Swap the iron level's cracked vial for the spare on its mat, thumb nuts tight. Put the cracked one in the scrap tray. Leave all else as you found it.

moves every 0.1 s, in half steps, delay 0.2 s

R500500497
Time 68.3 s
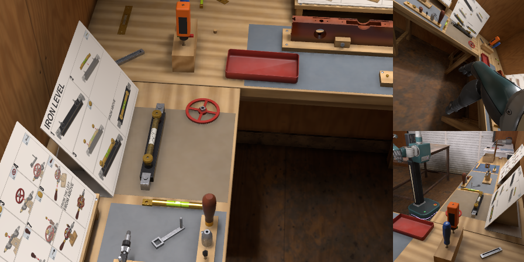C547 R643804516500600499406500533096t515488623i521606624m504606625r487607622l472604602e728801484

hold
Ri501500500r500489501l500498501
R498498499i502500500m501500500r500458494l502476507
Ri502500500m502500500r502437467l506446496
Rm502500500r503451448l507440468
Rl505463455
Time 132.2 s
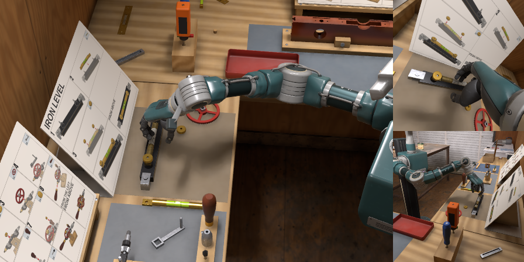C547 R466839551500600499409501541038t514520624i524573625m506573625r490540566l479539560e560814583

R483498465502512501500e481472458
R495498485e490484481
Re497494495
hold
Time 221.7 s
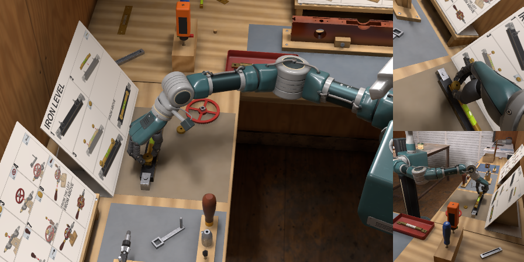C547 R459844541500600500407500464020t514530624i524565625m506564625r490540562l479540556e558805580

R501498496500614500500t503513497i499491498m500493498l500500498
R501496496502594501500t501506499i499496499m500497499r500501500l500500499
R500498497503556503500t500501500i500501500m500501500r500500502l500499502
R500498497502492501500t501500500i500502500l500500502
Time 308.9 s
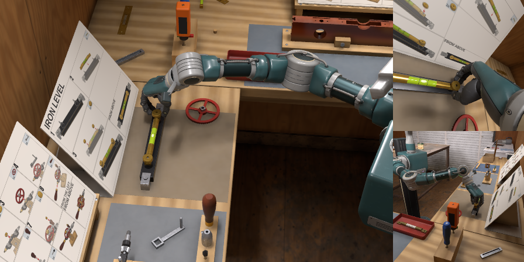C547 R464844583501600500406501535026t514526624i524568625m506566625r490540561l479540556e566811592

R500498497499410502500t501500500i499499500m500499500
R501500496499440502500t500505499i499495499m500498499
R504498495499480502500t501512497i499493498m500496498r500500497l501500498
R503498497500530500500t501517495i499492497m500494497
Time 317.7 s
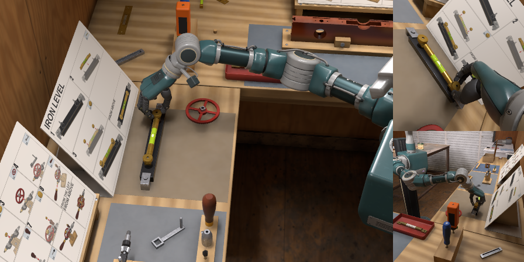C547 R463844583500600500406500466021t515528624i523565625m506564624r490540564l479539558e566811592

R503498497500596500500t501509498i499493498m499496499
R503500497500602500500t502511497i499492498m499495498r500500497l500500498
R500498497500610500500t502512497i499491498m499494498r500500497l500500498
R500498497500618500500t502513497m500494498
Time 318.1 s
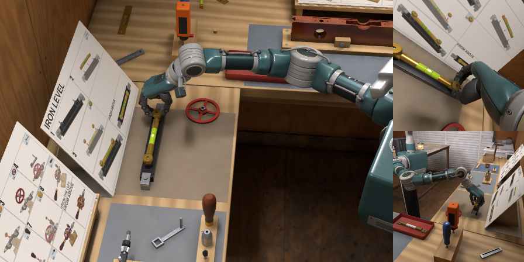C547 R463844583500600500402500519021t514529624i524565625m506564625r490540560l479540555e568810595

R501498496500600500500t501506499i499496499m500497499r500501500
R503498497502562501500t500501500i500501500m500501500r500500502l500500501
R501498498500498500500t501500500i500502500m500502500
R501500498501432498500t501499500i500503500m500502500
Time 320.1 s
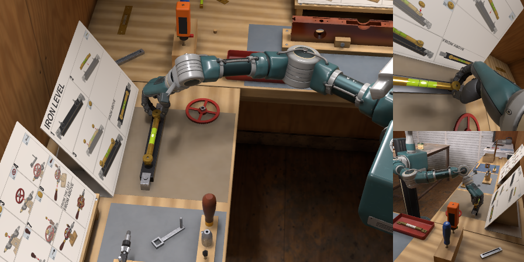C547 R463844583500600500417501556019t515529624i525564626m506563625r490540560l478540554e566808592

R501498498500490500500t501500500i500502500m500502500
R501498498500426497500t501499500i500503500m500502500r500500501
R503500500500390500500t501499500i500503500m500502500
R503500500500386500500t500497500i500504500m500504500e540516552
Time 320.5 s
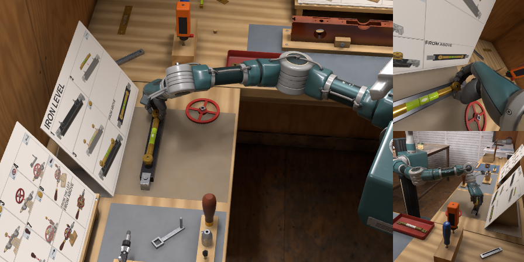C547 R463844583500600500432500574023t514527625i525565626m506565625r490540561l478540555e560806584

R503500497500392500500t501502500i499494500m500495500r500500505l501499504
R500496494500398500500i499493500m500495500
R501500496499402502500i499498500m500495500
R502500494499426502500t500505499i499495498m500499499
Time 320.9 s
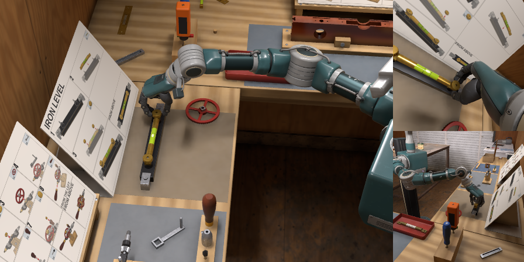C547 R463844583501600501400501507024t515526625i524566626m506565626r490540564l479539558e568809595

R502500494499460502500t501510498i499493498m500496498r500501498l500500499
R504498493499508502500t501515496i499489497m500494497r500500497l500500497
R504498493497554500500t502516495m500493497r500500497l501500497
R505498494497584500500t503516495i498489497r500500497e510508513
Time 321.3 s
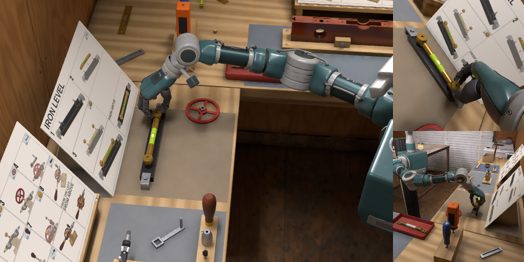C547 R463844583500600501406500467020t515529624i524565626m506562625r490540565l479539559e566811592

R502498494500600500500i498489497m500493497r500500497l501501498e497504495
R501498493500606500500r500500497l500500498
R501498493500616500500r500500497l500500498
R500498494499618502500t505515496r500501497l500500498
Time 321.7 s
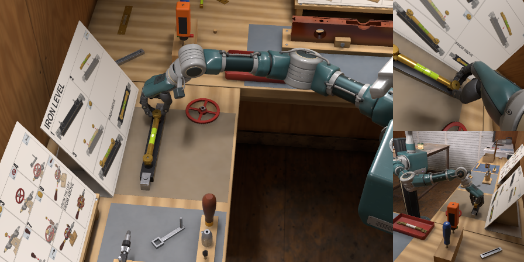C547 R464844583500600500403500524019t513530624i524565626m506562625r490540561l479540555e568812595

R500498494502584501500
R500496494502538501500t505516495m499494498r500501498l500501498
hold
hold
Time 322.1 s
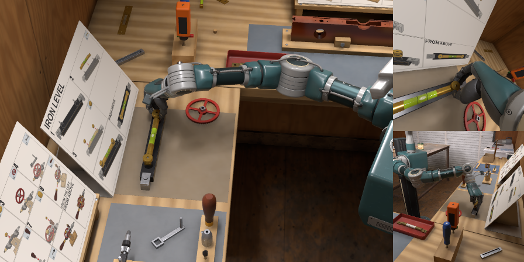C547 R464844583500600500437500578019t513529624i524564626m506561624r490541558l479540553e561809585

R500498494500508500500t505514497i498492498m500496499r500501499l500501499
R500498494500506500500t502505499i499497499m500499499l500501500
R498498496498464499500t500499500i500501500m500501500r500500501l500500501
R498498496498412499500t500499500m500501500r500499501l500499501
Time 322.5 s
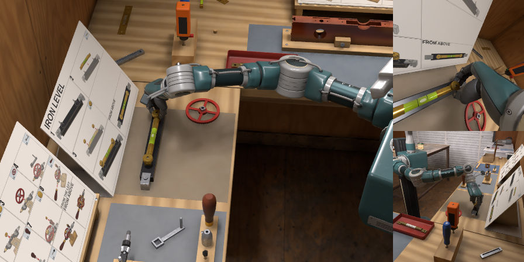C547 R464844583500600500441499581019t513528624i524564626m506561625r490542557l478541551e560809584

R501498496500386500500t500499500i500502500m500502500e542518562
R501500496500388500500t501501500i500499500m501501501r500499502l501499502e533506544
R501498496500394500500t502508498i499494498m501498499r500499508l501499507e519496524
R501498496499400502500t502514497i499491498m500494498r499500505l501499504
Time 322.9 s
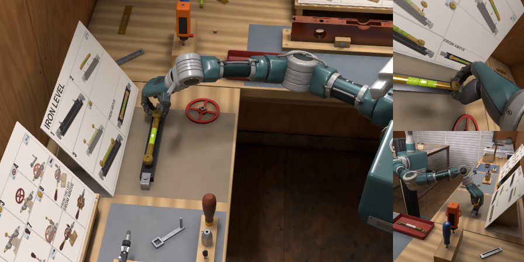C547 R463844583501600500407500536024t513526624i524566626m506563625r491541558l478540552e565812592

R502498494499408502500t502517496i498489497m500492497r499502499l500501499
R502498494499436502500r500500497l501500498
R502498494499474502500r500500497l501501498
R502498494500526500500r500501497l500501498
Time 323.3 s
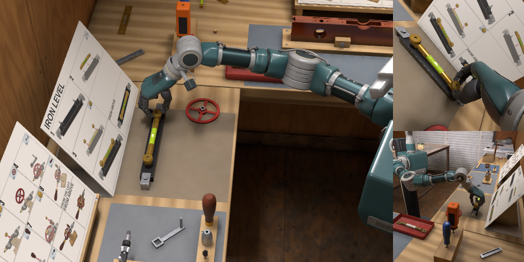C547 R463844583500600501404500471019t515530624i524565626m506563625r490541561l479540555e567811594

R504498495500566500500i499490497r500501497l500500498
R504498495500592500500r500501497l500500498e506508508
R501498496499600502500
R501498496499606502500
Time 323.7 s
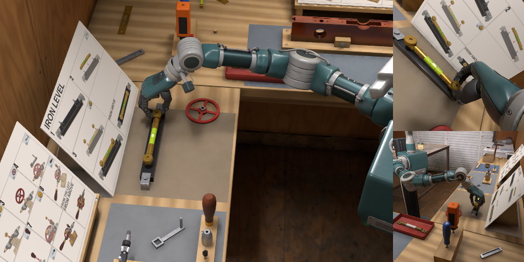C547 R463844583500600501400500493019t513530624i524564626m506563625r490541558l479540553e568812594

R501498496500616500500r500501499l500501499
R500498494500616500500t503511497i499493498m500495498
R500498494502586501500t501503499i500498499m500498499e457476437
R501498496502536501500t500499500i500501500m500501500r500499501l500499501
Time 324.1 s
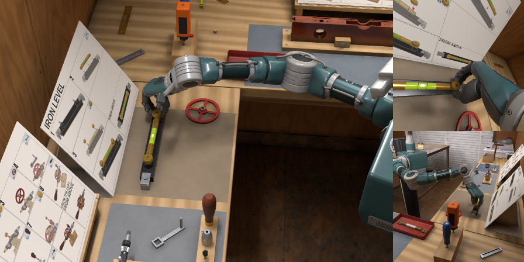C547 R464844583501600499422501562019t513529624i524564626m507563625r490542556l478541552e565811590

R500498497502464501500t501499500i500502500m500501500
R501498498500410500500t501499500i500502500m500502500
R503498500502388501500t501498500i500503500m500502500
R501498498502390501500t503502500i499499500m500499500r500499505l501499505e535508543
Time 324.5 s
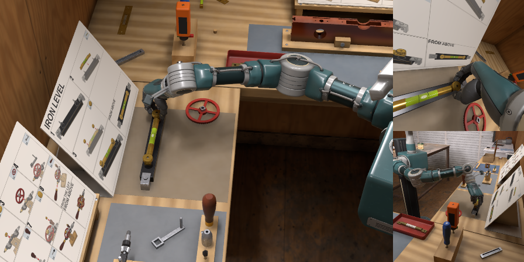C547 R463844583500600500426500568023t512527624i525566626m507565626r490541557l478540552e561809585

R500500497502396501500t503506500i499494500m500499500r500499509l501499507
R500498497500402500500e498496499
R503500497500410500500t501503499i500498499m500498499
R501498498499440502500t500508498i499495498m500495498r500500499l500500499
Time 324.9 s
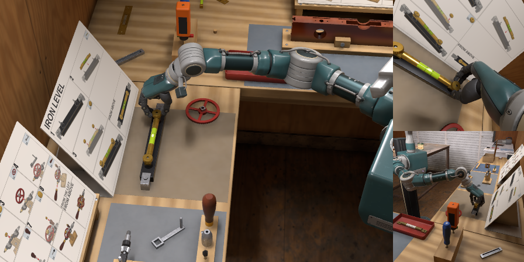C547 R463844583500600500400500500022t515528625i524565626m507565626r490540564l479539558e568811595

R501498498499478502500t500514496i498492497m499493497r500500497l500500497
R503498497500530500500t499516495m499493497
R503498497501570498500t499517495i499492498m500493498r500500497l501501497e514508514
R501498498502592501500t500516495r500500497
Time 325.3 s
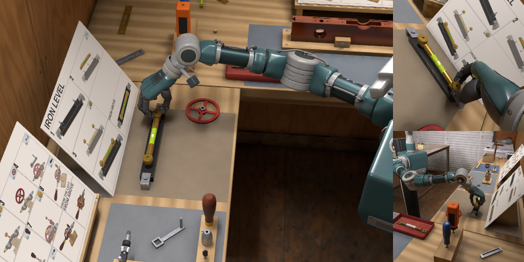C547 R463844583500600500405500468020t516529624i524564625m506564625r490540564l479539557e566811592

R500498500502600501500l501501498
R501498498500606500500r500500497l500500498
R501498498500616500500
R501498498499612502500t501510497i499495498m500495498l500500499
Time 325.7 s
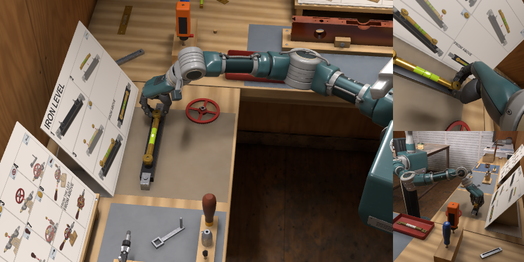C547 R463844583500600500405500530020t514530624i524564626m507564625r491540561l479540554e568812594

R501498498502578501500t500502500i500499500m500499500r500500501l500500501
R501498498500526500500t500499500i500501500m500501500
R501498498501456498500i500502500m500502500
R503500500501404498500t501499500i500503500m500502500r500500501e542516562
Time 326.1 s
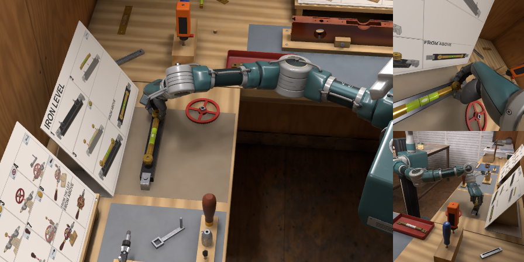C547 R463844583500600500441500581022t513528624i525564626m507564626r491540559l479540554e560809584

R503500500500386500500t500499500i500503500m500503500
R501498498499388502500t501501500i499498500m500498500r499500506l500499505e536508544
R500498494499394502500t501502500i499494500m500494500e514500520
R500496494499400502500i499499500l500499504
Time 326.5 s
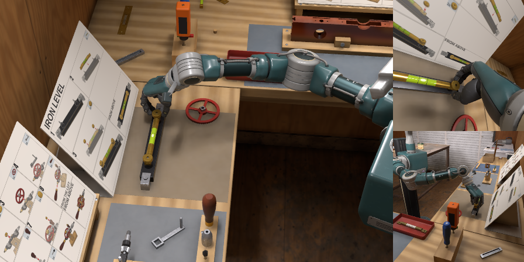C547 R464844583501600500406501534026t514526625i525567626m507567626r491540561l479540554e566811592

R501498493499410502500m500494500
R502498491499442502500t500506499i499495499m500498499
R502498491499482502500t501511497i499491498m499496497r500500497l500501498
R504498493499532502500t502516495i499489497m499493496l501500497
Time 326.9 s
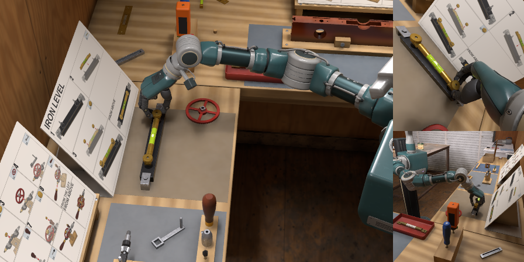C547 R463844584501600500404501470022t515528625i524567626m507562626r490540566l478539559e567811593

R504498493499570502500r500500497l501501497e513512516
R504498493499592502500i499490497r500500497l501501498e506506508
R501496493499600502500i498489497r500500497l501501498e492494491
R501496493500606500500r500500497l500500498
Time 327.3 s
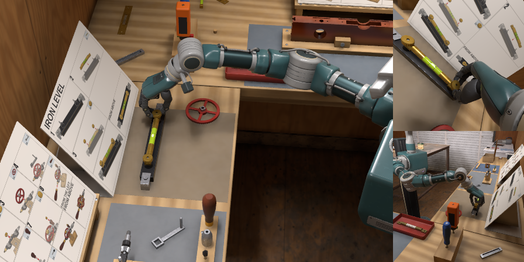C547 R463845584500600500400500497018t513530624i524565626m506561625r490540563l479540556e568812595

R499498492500616500500
R499496492502606501500t504515496r500501497l500500498
R498496493502566501500
hold
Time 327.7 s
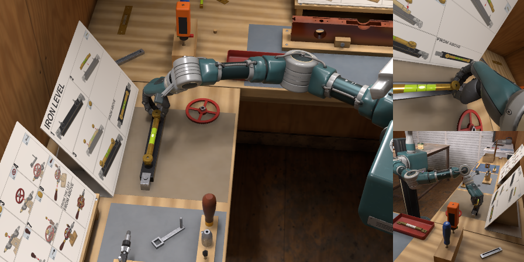C547 R464845583500600499425501566018t513529624i524564626m506560625r490540560l479540554e564810590

Rt507516495m500496498r500501498l500501498
hold
R501498498500500500500
Rm500496499r500501499l500501499
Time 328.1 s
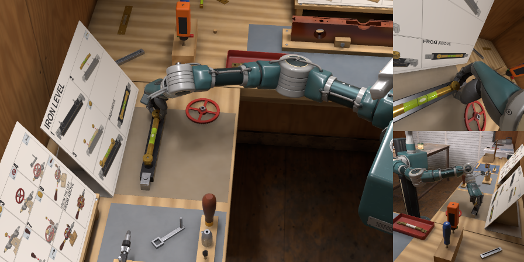C547 R464845583500600500439500579018t513529624i524564626m506560624r490541557l478541552e560809584

R500498497
hold
Rt505516496m500498499r500501500
R500498494500504500500t502508498i499496499m500499499
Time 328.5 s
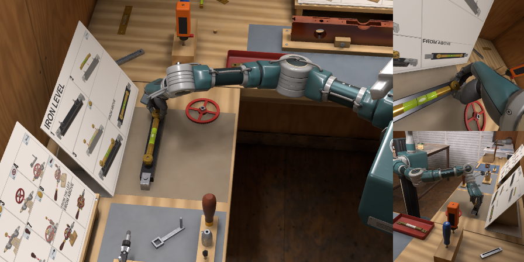C547 R464845584500600500439500579018t514528624i524564626m506559625r490542556l478542551e560809584

R498498493502512501500t499500500i500501500m500501500r500499500
R496498492500482500500t500499500r500499500
R497498495500428500500t501499500i500502500m500502500
R498498496499392502500t502498500i500502500m500502500
R501498496499386502500t501497500i500504500m500503500e543516555
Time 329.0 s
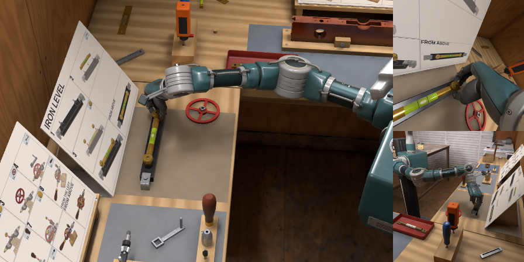C547 R464844583501600501439500579021t513527624i524565626m505561625r490542556l478542550e560809584

R502498494500392500500t501501500i500494500m501501501r500498510l501497509e528498535
R501496496500398500500i500494500m501501500
R501498496499402502500t501501500i500493499
R501500493499422502500t501506499i499496498m500497499
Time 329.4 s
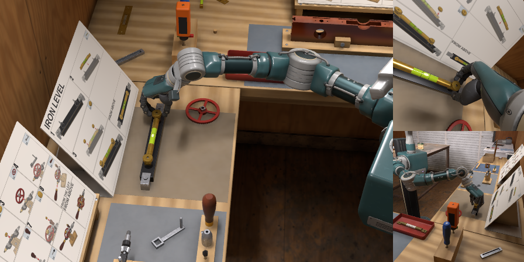C547 R463845583501600501401501517026t514524624i524567626m506564625r490541558l478541553e568811594

R502500494499458502500t501511497i499493497m500495498r500501498l500501498
R504498495499504502500t501516496i498491497m500493497r500500497l501500497
R504498495500550500500r500500497l501500497
R504496495500582500500r500500497l501500498e512508513
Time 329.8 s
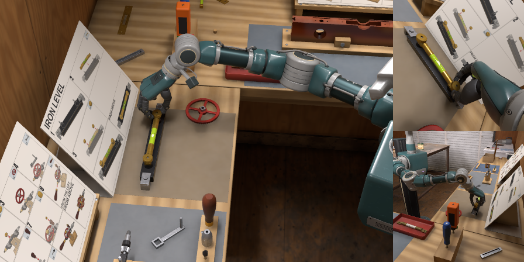C547 R463844583500600501406500466021t515528624i524565625m506562625r490540565l479539559e566812592

R503496497500598500500m499493498r500500497l500500498
R501498496499604502500t503513496i499490497r500500497l500500498
R501498496500612500500m499492497r500500497l500500498
R501498496500620500500t503512497i499492498m500493498
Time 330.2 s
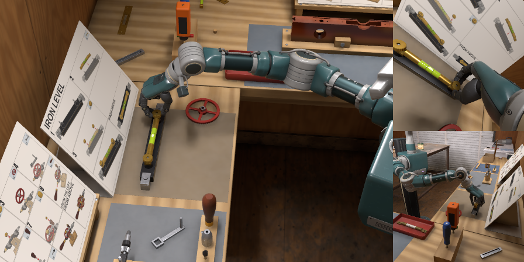C547 R463845583501600500401501512020t514529624i524565626m507563625r491540561l479539555e568813594

R501496496502598501500t501506499i499496499m500497499r499500500e450476432
R501496496502558501500t500501500i500501500m500501500r500500502l500500501
R500498497500490500500t501500500i500502500m500502500
R500498497501426498500t501499500i500503500m500502500
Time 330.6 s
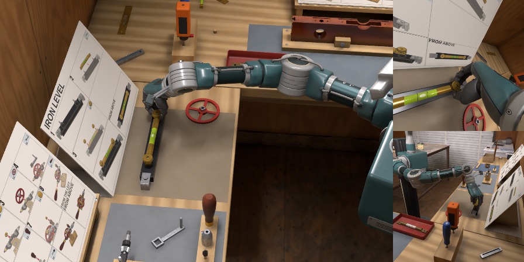C547 R463845583500600500435500576020t513528624i524564625m506562625r490540559l479539553e561809585

R503498500501392498500t501498500i500503500m500502500
R503500500502388501500t500497500i500504500m500504500e541514553
R501500496500392500500t501501500i500494500m500495500r499500506l500500505e528500532
R501498496500398500500t501501500i500494500m500495500
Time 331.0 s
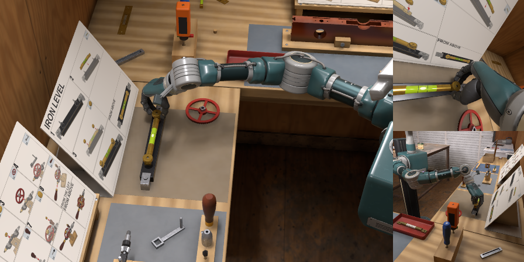C547 R463844583501600500414501550025t514526624i524567626m506565625r491540561l479539554e565811591

R500496497499402502500t501501500i499494500m500495500l500500504
R501500496499426502500t501504500i499497499m500499499r500501501
R502500494499460502500t501510498i499495498m500497498r500501498l500500498
R504498493500510500500t502515496i499492497m500495497r500500497l501500497
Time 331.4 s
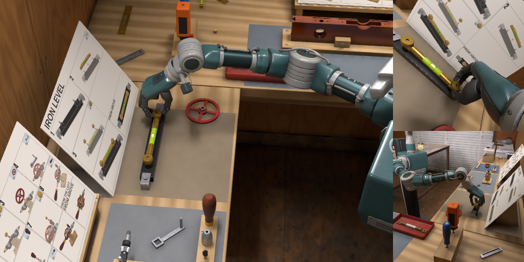C547 R463844583501600501402501482023t515526624i524565626m506563626r490540566l478539559e567811594

R505498494500554500500r500500497
R504498495500584500500t502514496i498490497m500493497r500500497l501501497e514504514
R502498494499598502500r500500497
R501498493499604502500r500500497l500500498
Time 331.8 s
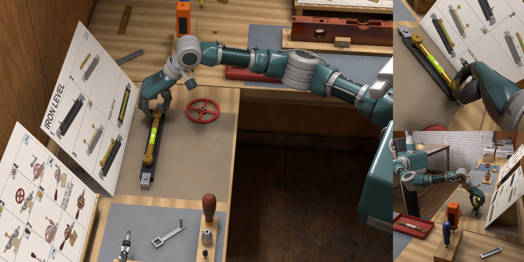C547 R463845583500600501402500481019t514529624i524565626m506562625r490540564l479539557e568812594

R500498494500612500500t503513496r500500497l500500498
R500498494500620500500t503512497i499491498m500494498
R500498494502596501500t501505499i500497499m500498499r500501500l500501500
R500496494502552501500t500501500i500501500m500501500r500500502l500500501
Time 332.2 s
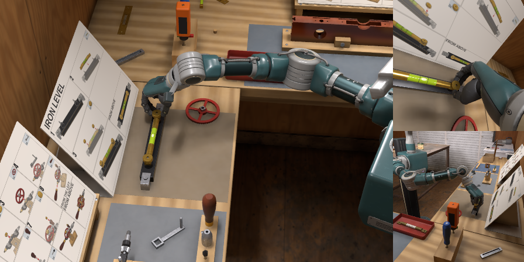C547 R464845583500600499413500549019t513529624i524565625m506561624r490540560l479540554e566810592

R498498496500484500500t501500500i500503500m500502500
R500498497501422498500t502499500i500503500m500502500e535512551
R501500498501390498500t502499500i500503500m500502500
R503498497500388500500t501498500i500504500m500503500e539510549
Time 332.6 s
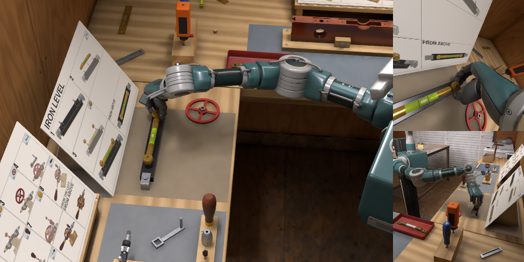C547 R463844583500600500436500577023t511527624i524565625m506563625r490540561l478540554e560809584

R501498496500394500500t502500500i500495500m500496500r500500505l501499505e524502528
R500498497500400500500i500495500m500496500
R501498498499404502500t501500500i500494500m500501500l500499504
R502500494499430502500t500502500i499498499m500499499
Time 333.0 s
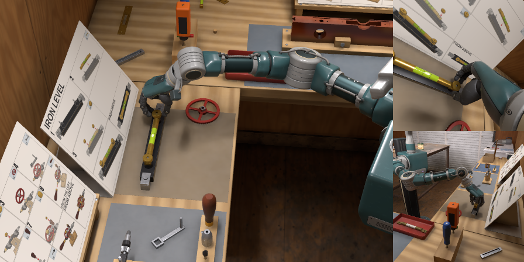C547 R463844583501600500401501513026t514525624i524568626m506565625r490540562l479540556e568810595

R504500495499466502500t501508499i499495499m500497499r500500499l500500499
R503500497500516500500t501514497i499493498m500493498r500500497l501500497
R503500497500560500500t501510497i499495498m500495498
R503500497500588500500t501510497i499494498m500494498r500500497l501501497
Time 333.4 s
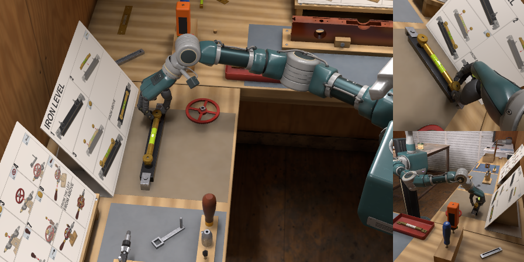C547 R463844583500600500406500466022t515527624i524565625m506564625r490540566l479539559e566811592

R501498498500598500500t502510498i499493498m500493498r500500497
R500498497500602500500t502512497i499492498r500500497l500500498
R501498496500612500500t502514497i498492498m500492497r500500497l500500498
R501498496499616502500t502515496i498492498l500500498
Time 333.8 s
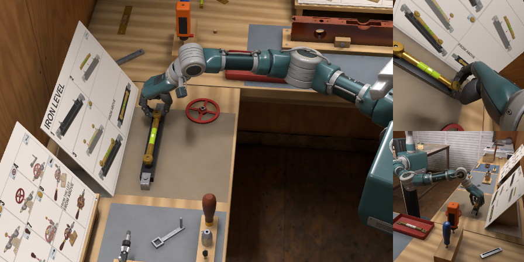C547 R463845583500600500401500516020t515528624i524564625m506563625r490540562l479540555e568811595

R501498496502584501500r500501497l500501498
Rl500501498
R501498498500508500500
Rt504513497i499494499m499493498r500501499l500501499
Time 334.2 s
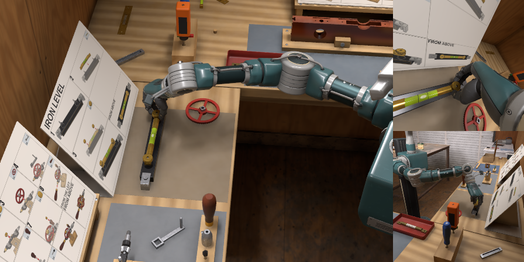C547 R463845583500600500436500577020t514528624i524563625m507563625r490540559l479540553e561808585

Rt503511497i499495498m499495498
R501498498501504498500t501506499i499497499m500497499
R501498498500510500500t499501500i500499500m501500500r500499500l500499500
R501498496500492500500t499500500i500501500m501501500
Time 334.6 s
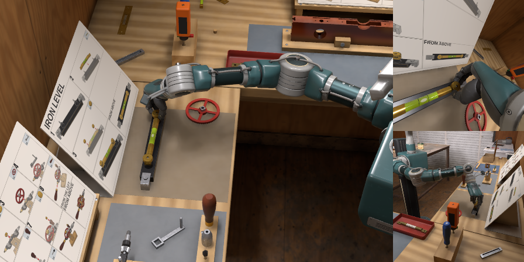C547 R463844583500600500439500579020t515528624i524563626m506562625r490541557l478541551e560808584

R503500497500440500500t500499500i500502500m500502500
R501500498500398500500t500499500i500502500m500502500
R503500500500386500500t500498500i500503500m500503500e543516558
R501500496500392500500t501505500i499496500m500497500r499500509l501499508
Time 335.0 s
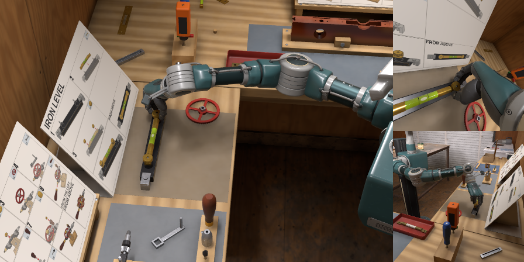C547 R463844583500600500429500571024t514526624i524565625m507564625r491540557l478540551e562808587

R501498496502398501500t501507500i499494500m500495500e514498517
R501500496500402500500i500499500m500495500r500500507
R503498497499416502500t501505499i500497499m500498499
R501500496499450502500t500510496i499493497m500496497r500500498l500500499
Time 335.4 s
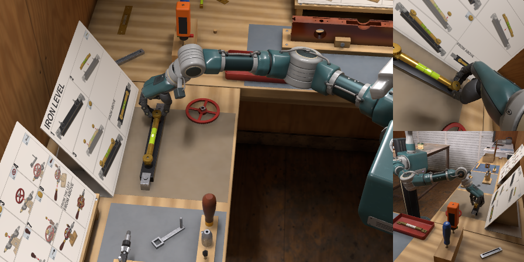C547 R463845583501600501400501503022t514528625i524565626m506564626r490540564l479539558e568810595

R501500496499494502500t501516495i498490497m499493496r500500497l500500497
R503498497500544500500t500515496r500500497l501500497
R503498497500578500500t501514496i499493498m500495498r500500497l501501497e511504515
R503498497500596500500r500500497
